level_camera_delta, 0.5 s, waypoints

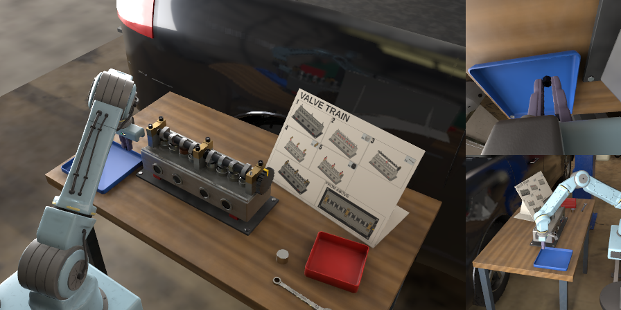R -358 970 1213, 0 100 0, 86 0 -51, 12. Base. Camera 1030, 0 64 77, 100 0 0

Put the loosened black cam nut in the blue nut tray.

R500541501500508500488 B500500500
